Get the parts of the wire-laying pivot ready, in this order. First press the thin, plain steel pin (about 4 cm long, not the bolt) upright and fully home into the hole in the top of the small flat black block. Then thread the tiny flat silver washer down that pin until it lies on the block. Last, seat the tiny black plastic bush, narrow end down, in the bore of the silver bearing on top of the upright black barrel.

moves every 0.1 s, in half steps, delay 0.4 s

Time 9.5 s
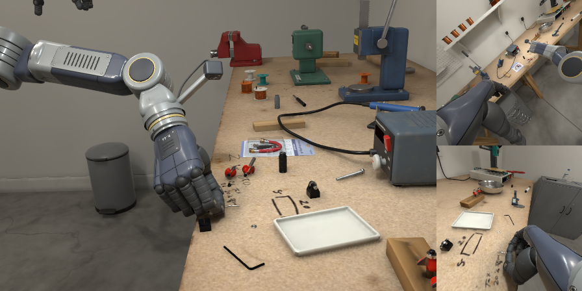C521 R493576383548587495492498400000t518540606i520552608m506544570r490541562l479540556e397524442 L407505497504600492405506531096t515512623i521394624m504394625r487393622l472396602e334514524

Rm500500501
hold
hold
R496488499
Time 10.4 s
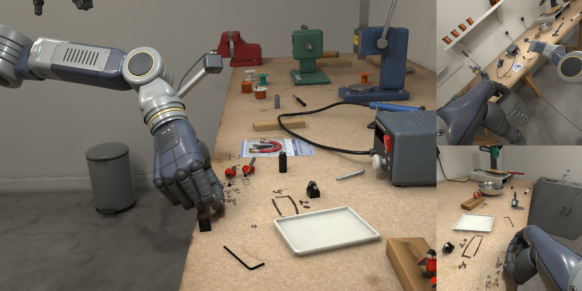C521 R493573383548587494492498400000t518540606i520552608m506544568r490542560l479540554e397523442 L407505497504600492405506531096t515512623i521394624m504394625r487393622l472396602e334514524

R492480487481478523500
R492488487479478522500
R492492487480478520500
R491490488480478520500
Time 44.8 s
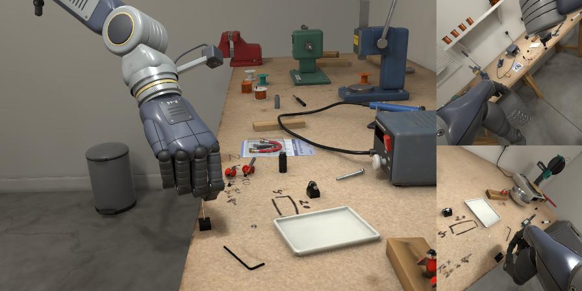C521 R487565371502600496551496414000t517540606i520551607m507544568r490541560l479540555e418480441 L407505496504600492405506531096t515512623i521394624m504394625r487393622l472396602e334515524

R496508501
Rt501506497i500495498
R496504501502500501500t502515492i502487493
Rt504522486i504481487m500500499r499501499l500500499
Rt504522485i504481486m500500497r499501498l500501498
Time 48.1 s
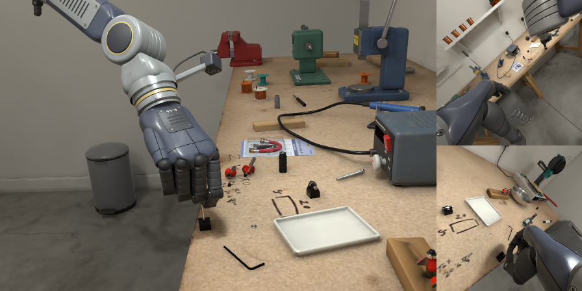C521 R486568371503600496552495414000t517541605i520550606m507545563r490543556l478542551e419482440 L407505497504600492405506531096t515512623i521394624m504394625r487393622l472396602e334515524

R496484501
R496482501t504522484
hold
R498494499t504521485
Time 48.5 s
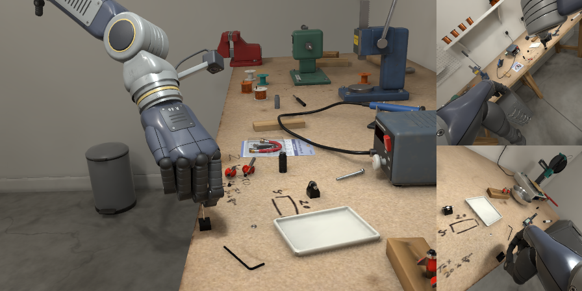C521 R487567371501600497551497414000t517541606i520550607m507545563r490543556l478542551e419481440 L408505496504600492405506531096t515512623i521394624m504394625r487393622l472396602e334515524

Rt504520486i504482486
Rt504519486i504483486
R496498501t504517488i504485488m500500499r499500499l500500499
Rt503513491i503488491m500501497r499501498l500501498
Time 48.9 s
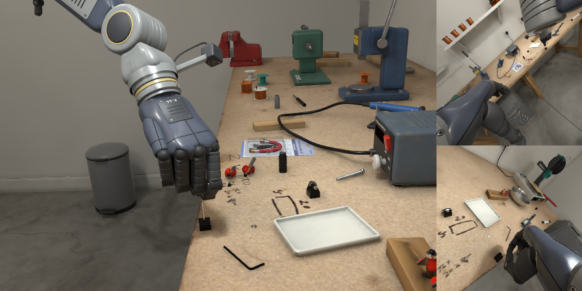C521 R486565371501600497551497414000t517541606i520550607m507545563r490543556l478542551e419479441 L407505497504600492405506531096t515512623i521394624m504394625r487393622l472396602e334515525

Rt502510493i502491493
Rt502505495i502496496m500501497r500501498l500501498
Rt501500498i501500499m500501498r500501498
Rt500499499i500501500m500499502r500500501l501499501
Rm500498505r500499503l501498503
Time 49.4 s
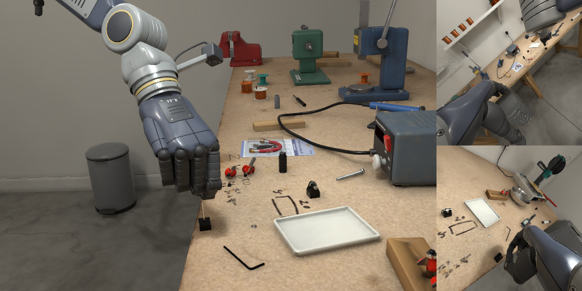C521 R486565371501600497551497414000t517541606i519550607m507545562r490543555l478542550e419479441 L407505496504600492405506531096t515512623i521394624m504394625r487393622l472396602e334515524

Rm500498506r500498505l501498504
R500498500m500499505r500499502l500499501
R513498498500502500500t500499500i499502500m500500504r500500502l500500501
R530498498498504499500t500495501i499507501m500500506r500500502l501497503
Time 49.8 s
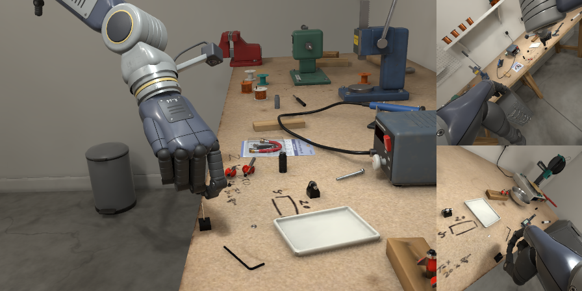C521 R486565371501600497551497414000t517540605i521551607m507546559r490544554l477543549e419479441 L407505496504600492405506531096t515512623i521394624m504394625r487393622l472396602e334515524

R551500495499506497500t500492501i499510501m499499507r500498507l501499504
R563500495501506498500t500494501i498508501m499500506r500499504l501499503
R554502496500504500500i499504500l500500502
R539506497498502499500i499500500m500500501r500500502l500500502
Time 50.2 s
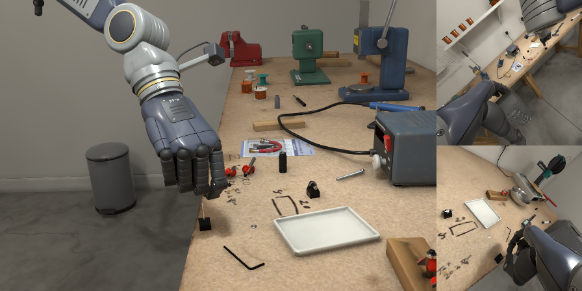C521 R488565371501600497551497414000t517539605i520552607m507544567r490542558l478541552e419480440 L407505497504600492405506531096t515512623i521394624m504394625r487393622l472396602e334515524

R518520498r500499503
R502534501t501501500r500500502l501500502
R497534501t500501500r500500501
R496524501t500501500l500500502
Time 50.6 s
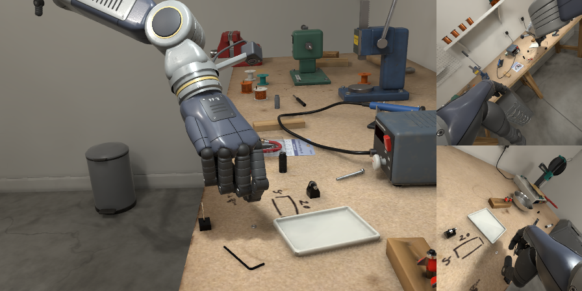C521 R500565370501600496547496412006t517532606i518562608m506544574r490541563l478539556e422487431 L408505496504600492405506531096t515512623i521394624m504394625r487393622l472396602e334515524

R496512501l500500501
hold
hold
R496496499500502500500
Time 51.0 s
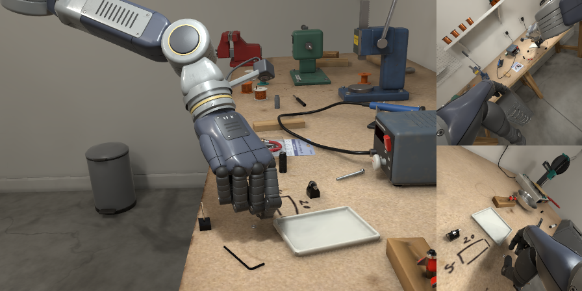C521 R503572370502600496547496412005t517533606i518562608m506543574r490541566l479539558e422493426 L407505497504600492405506531096t515512623i521394624m504394625r487393622l472396602e334515525

hold
hold
hold
hold
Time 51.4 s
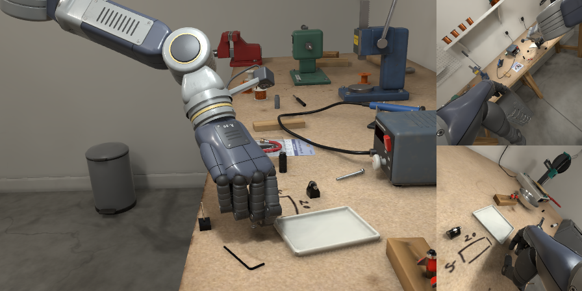C521 R503574370502600496547495412005t517533606i518562608m506543574r490541566l478539559e422495426 L407505496504600492405506531096t515512623i521394624m504394625r487393622l472396602e334515525

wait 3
R496492501t500504500i500496500
R496484501
R497474501i500496500
R496468501t500502500i501496500
R481468500500498500500i501496500
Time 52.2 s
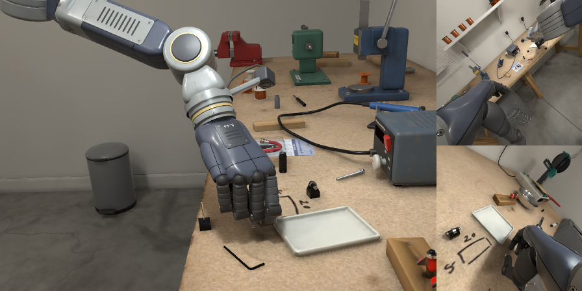C521 R503574370502600496546496412004t517533606i518562608m506543574r490541566l478539559e422495425 L407505496504600492405506531096t515512623i521394624m504394625r487393622l472396602e334515525

R463470502500496500500t500502500i501496500
R443480505502494501500t500502500i500496499
R430490505502494501500t500503500
R435498502500496500500t500504500
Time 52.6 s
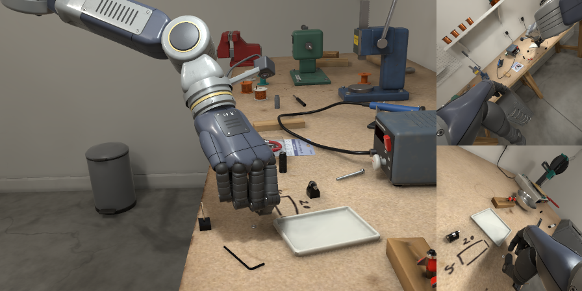C521 R503570370502600496546496412000t517537606i518558608m506543574r490541566l478539559e422492427 L407505496504600492405506531096t515512623i521394624m504394625r487393622l472396602e334515525

R453502502500496500500t500500499i500500499
R476504502t501505497i501495497m500500499r500500499l500500499
R492504499t501502499i501498499m500500497r500500497l501500497
Rt501504498i501496498m500500497
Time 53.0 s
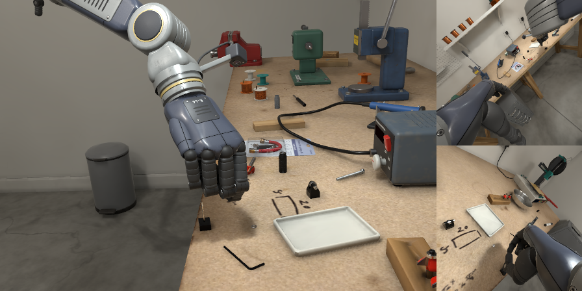C521 R492565371502600497550496413000t517539607i519553608m506543574r490541566l478539559e420483438 L407505497504600492405506531096t515512623i521394624m504394625r487393622l472396602e334515525

Rt500501499i500499499m500500497r500500497l501501497
Rm500500497r500500497l500500498
R496498501m500500497l500501498
Rm500501498r500501498
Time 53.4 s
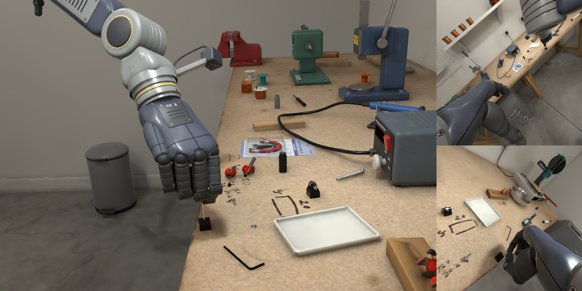C521 R486566371502600497551496414000t518541606i519552607m506543572r490541565l479539558e418480440 L407505496504600492405506531096t515512623i521394624m504394625r487393622l472396602e334515524

Rr500501499
hold
Rl500500501
hold
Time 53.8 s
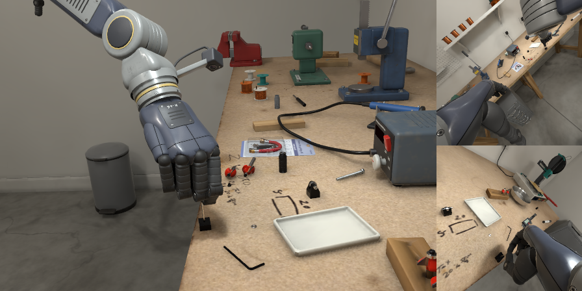C521 R486566371502600497551497414000t517541606i519552607m506543568r490540561l479540555e419480440 L407505497504600492405506531096t515512623i521394624m504394625r487393622l472396602e334515524

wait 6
R498504499
R498510499
R496510499
R496510501t501505498i501495498m500500501r500500501
R496512501t502513493i503487493
Rt503520487i504481487m500500499r500501499l501500499 L498500499
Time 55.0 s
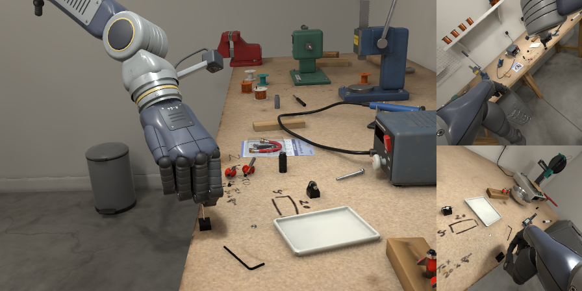C521 R486567371502600497551497414000t517541606i519552607m506544568r490541560l478541555e419481440 L407505496504600492405506531096t515512623i521394624m504394625r487393622l472396602e334515524

Ri504481487m500500497r500500497l500501498
Rr500500497
Rm500500497r500501497l500501498
Rl500500498
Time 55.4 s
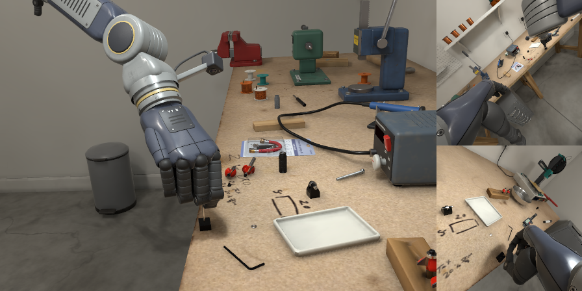C521 R487568371502600497552496414000t517541605i519551606m506544568r490541561l478541555e419482440 L407505497504600492405506531096t515512623i521394624m504394625r487393622l472396602e334515524

R496512501m500501498
Rr499501499
hold
hold
hold
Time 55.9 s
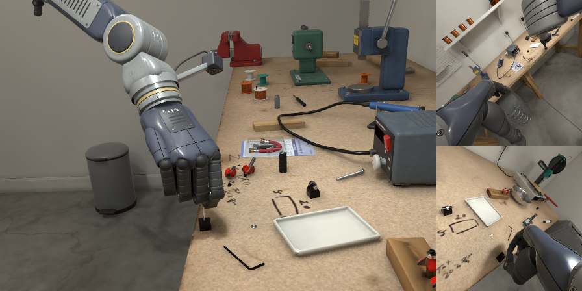C521 R487568371502600497552496414000t517541605i520551606m506544564r490542557l478542552e419482440 L407505497504600492405506531096t515512623i521394624m504394625r487393622l472396602e334515524

hold
hold
R495512502
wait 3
R496508501
R496504501
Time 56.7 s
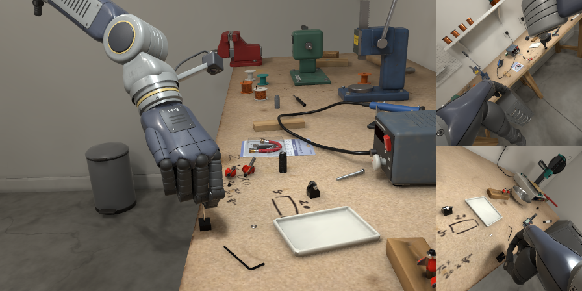C521 R487568371502600497551496414000t517541605i520551606m506545563r490543556l478541551e419482440 L407505497504600492405506531096t515512623i521394624m504394625r487393622l472396602e334515524

R498502499t504520486
R498498499
R496494501
R496490501
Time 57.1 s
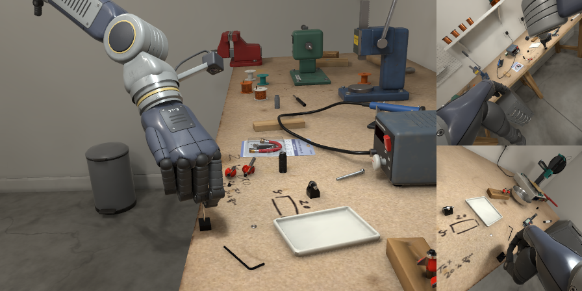C521 R487568371502600497551496414000t517541605i520551606m506545563r490543556l478541551e419482440 L407505497504600492405506531096t515512623i521394624m504394625r487393622l472396602e334515524

R496484501t504521485i504481485
R496482501
hold
R498494499t503518488i503484488m500501498r500501498l500501498
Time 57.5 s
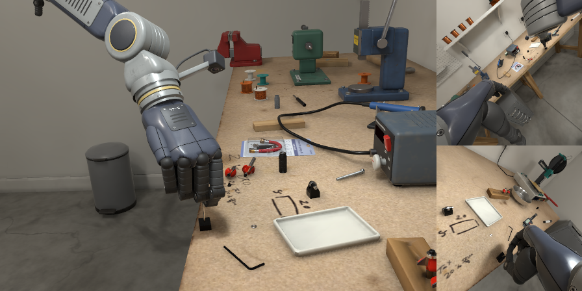C521 R487567371502600497551497414000t517541606i520551607m506545563r490543556l478541551e419481440 L407505496504600492405506531096t515512623i521394624m504394625r487393622l472396602e334515524

Rt502513491i503488491m500501497
Rt502508495i502492495r500501498l500501498
Rt501503497i501497498m500501498r500501498l500501498
Rt501499499i501500500m500499500r500500499l501500500
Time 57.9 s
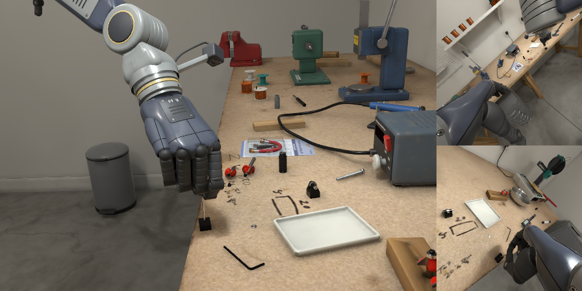C521 R487565371502600497551497414000t517541606i520551607m506545563r490543556l478542551e418479441 L407505497504600492405506531096t515512623i521394624m504394625r487393622l472396602e334515525

Rm500499503r500499502l501499502
Rt500500499m500498505r500498504l501498504
Ri500500499m500499506r500498505l501498504
Rl501499503
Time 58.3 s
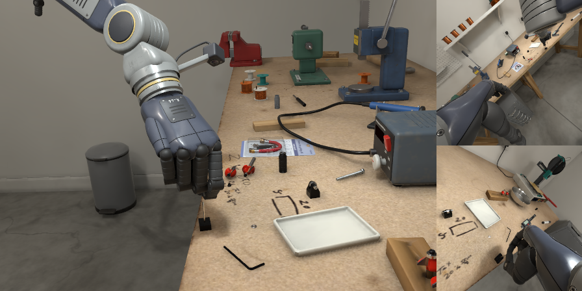C521 R487565371502600497551497414000t517540606i520551607m506547560r490544554l477543549e419479440 L407505496504600492405506531096t515512623i521394624m504394625r487393622l472396602e334515524

Rm500500503r500500502
Rt501509495i501492495r500500502l500500502
R500498500t502513492i502488492r500500501
R513498500500502500500t501507495i501494496m500500502r500499502
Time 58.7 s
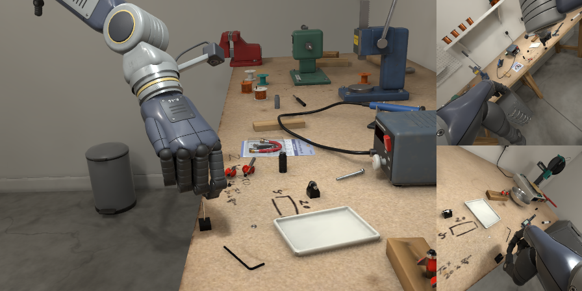C521 R487565371502600497551497414000t517539605i520552607m506544566r490542558l478541553e419479440 L407505497504600492405506531096t515512623i521394624m504394625r487393622l472396602e334515524

R529498498500504500500t500498499i500505500r500500502l500500502
R551500495498504499500t500491501i499512502m500501504r500501503
R563500495498506499500t500490502i499512503m500500502r500501503
R554502496501506498500t500493502m500500502r500500502l500500502
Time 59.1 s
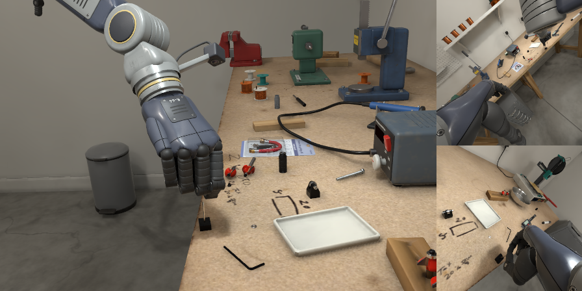C521 R488565371502600497551497414000t517540605i520551606m506544568r490542560l478540555e419479440 L407505497504600492405506531096t515512623i521394624m504394625r487393622l472396602e334515524

R537508496501504498500t500498501m500499503
R518522498i499500500r500499501
R502534501t500501500i499499500l501499501
R497534501t500501500r500499501
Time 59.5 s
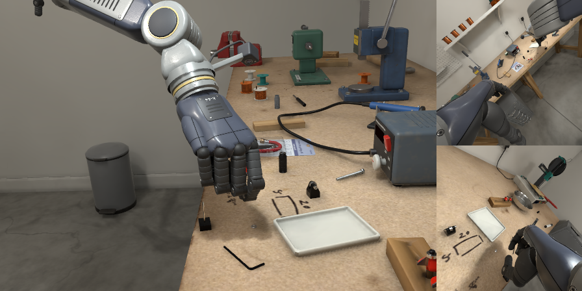C521 R500565370501600496548496412006t517532606i519562608m506545571r490542564l478540557e421486434 L407505496504600492405506531096t515512623i521394624m504394625r487393622l472396602e334515524

R498526499r500499501
R496514499t500501500l500499501
hold
R496498501
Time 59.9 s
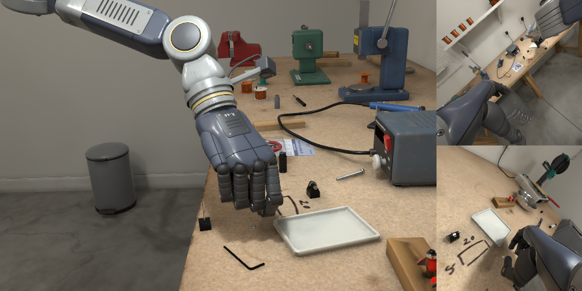C521 R504571370502600496547496412007t517532606i518563608m506544574r490541565l478540559e422492426 L407505496504600492405506531096t515512623i521394624m504394625r487393622l472396602e334515525

hold
hold
hold
hold
Rt500501500
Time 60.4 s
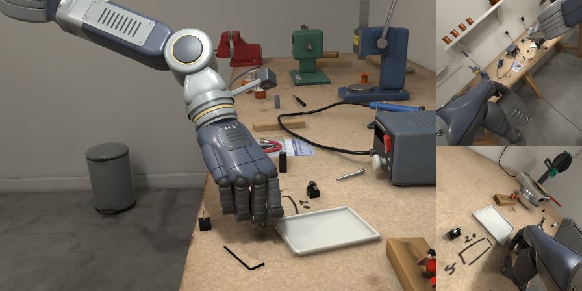C521 R504574370502600496547496412006t517532606i518562608m506544574r490540566l478539560e422495425 L407505496504600492405506531096t515512623i521394624m504394625r487393622l472396602e334515525

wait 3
R496500501
R496506501
R496508501
R496508501
hold
hold
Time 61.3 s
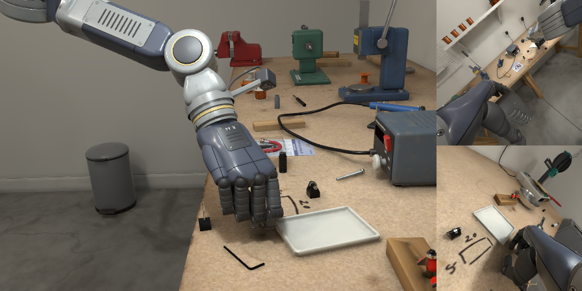C521 R504575370502600496547496412005t517533606i518562608m506544574r490540566l478539560e422495425 L407505497504600492405506531096t515512623i521394624m504394625r487393622l472396602e334515525

hold
Rt501503498i501496498m500500499r500500499l501501499
R498498499t501507497i502493496m500500497r500500497l501501497
Rt501508497i502491496m500500497
R496498499t499497502i499502502m500500502r500500501l500500501
hold
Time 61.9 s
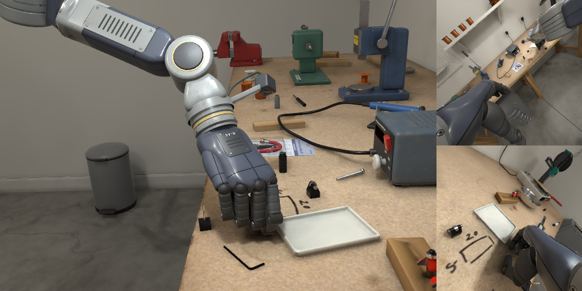C521 R504576370502600496547496412005t517533606i518562608m506544574r490540566l478539560e422497424 L407505496504600492405506531096t515512623i521394624m504394625r487393622l472396602e334515525

Rt499494502
Rt500497501
R496498501i500501500
Rt500503500i500496500
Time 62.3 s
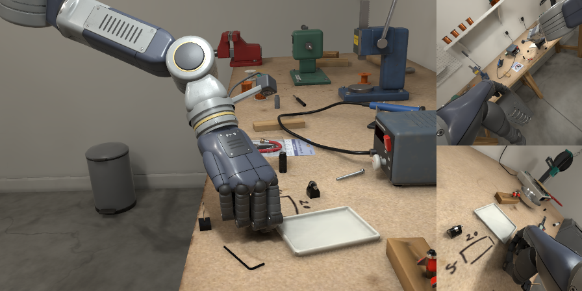C521 R504577370502600496547496412000t518539604i519555605m507543572r490540564l479539558e422497423 L407505496504600492405506531096t515512623i521394624m504394625r487393622l472396602e334515525

Rt500504500i501495500
hold
Rt500503500i500495500
Rt500499500i500498500
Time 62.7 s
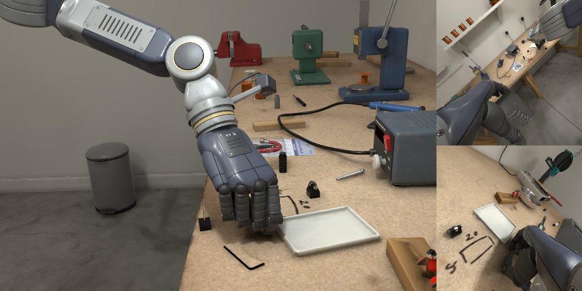C521 R504577370502600496547496412003t517534606i518560608m507544574r490540566l479539559e422497424 L407505497504600492405506531096t515512623i521394624m504394625r487393622l472396602e334515525

Rt500498500i500500499m500500499
Ri500500499r500500499l500500499
Rt501500500i500499500m500500499
Rm500500499
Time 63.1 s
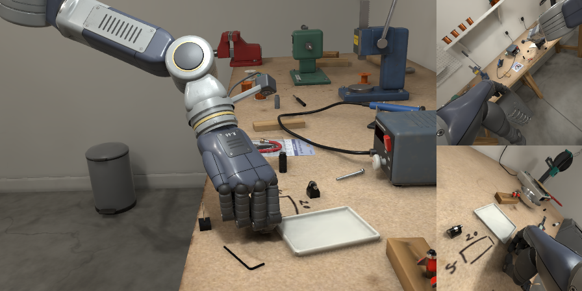C521 R504576370502600496547496412000t517537607i519555608m507544574r490540566l479539559e422497424 L407505496504600492405506531096t515512623i521394624m504394625r487393622l472396602e334515524

hold
hold
R496494501t500501500
R496490501
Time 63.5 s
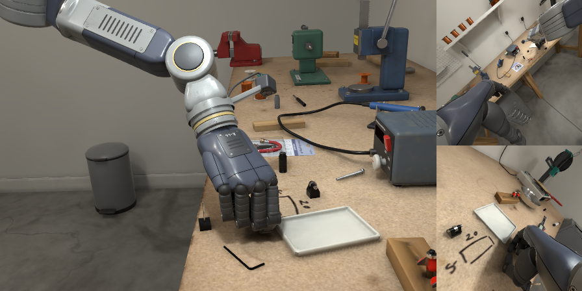C521 R504577370502600496547496412000t518536606i519554608m507544573r490540565l478539559e422497424 L407505496504600492405506531096t515512623i521394624m504394625r487393622l472396602e334515524

R497488501i500499500
R497488501r500500499
Rt499503500i500497500m500500502r500500501l500500501
Rt499505500
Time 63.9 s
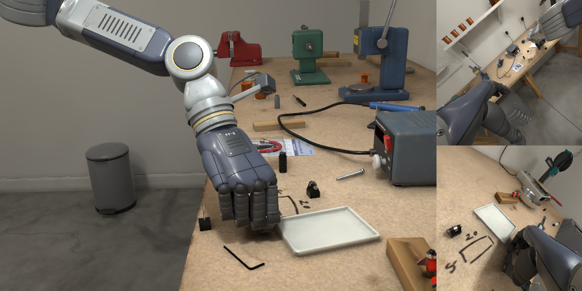C521 R503576370502600496547496412000t518536606i519554608m507544573r490540565l478539558e422497424 L407505496504600492405506531096t515512623i521394624m504394625r487393622l472396602e334515525

R496496499
Rt500502500
Rt501500499m499500499
Ri501498499r500500499l501500499
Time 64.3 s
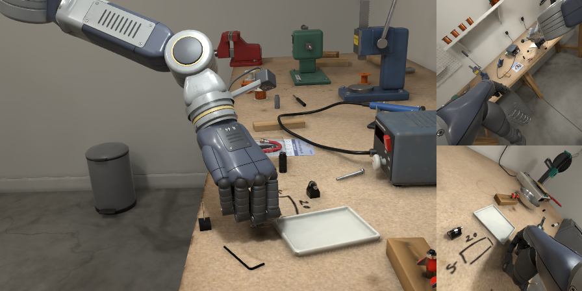C521 R504575370502600496547496412000t517538606i519552608m507543574r490540565l478539559e422496425 L407505497504600492405506531096t515512623i521394624m504394625r487393622l472396602e334515525

R496498501m500500498
Ri500498499
Ri500500499
Rt500498500i499504500m500500501
Rt500495500i499508500m500500502r500500501l500500501
Rt500495500i499508500
hold
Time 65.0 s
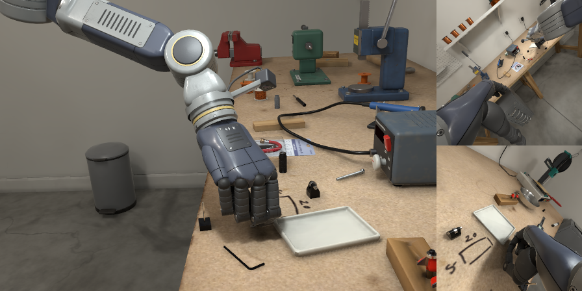C521 R504575370502600496547496412000t518539606i519551608m506543572r490540565l479539558e422496425 L407505496504600492405506531096t515512623i521394624m504394625r487393622l472396602e334515525

hold
hold
hold
hold
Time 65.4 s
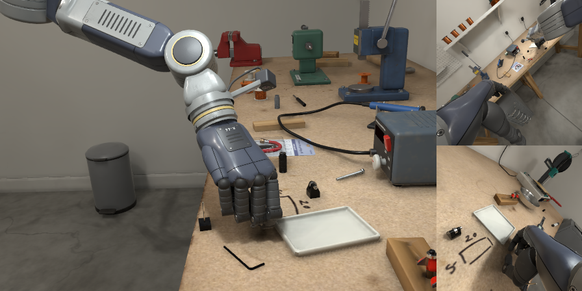C521 R504575370502600496547496412002t518535606i518559608m507543574r490540566l479539559e422496425 L407505496504600492405506531096t515512623i521394624m504394625r487393622l472396602e334515525

hold
hold
R494500500
R492504499
R492506499
R496504501
R497502501
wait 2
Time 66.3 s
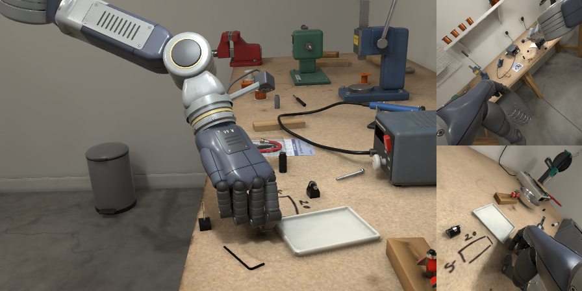C521 R503576370502600496547496412003t518534606i518561608m507543574r490540566l479539559e422496425 L407505496504600492405506531096t515512623i521394624m504394625r487393622l472396602e334515525

hold
R496498501
hold
hold
hold
R496498499t500499501
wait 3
R496500501
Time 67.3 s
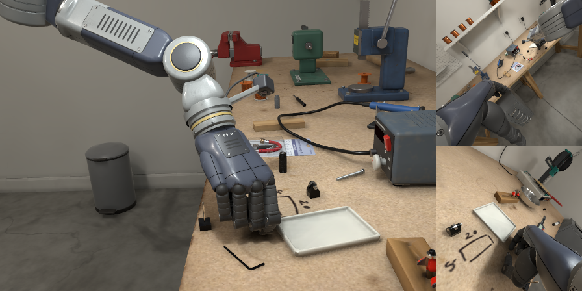C521 R503577370502600496547496412003t518534606i518561608m507543574r490540566l479539559e422497425 L407505496504600492405506531096t515512623i521394624m504394625r487393622l472396602e334515525

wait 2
Rt499504500i500495500
hold
Rt500504500i501495500
Ri500495500
Ri500496500
Rt500497500i500500499
Ri500500499m500500499r500500499l500500499
Rt500500499i500499500m500500498
